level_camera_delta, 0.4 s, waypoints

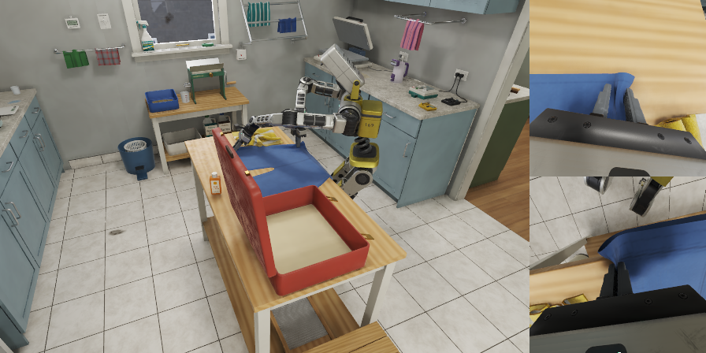R 198 944 1756, 0 100 0, 38 0 -92, 4. L -188 950 1723, -62 78 -8, -12 0 99, 25. Base. Camera 1818, 0 56 83, 100 1 0

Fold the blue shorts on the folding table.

R500500500500500500496 L500502494500500500484 B500500500
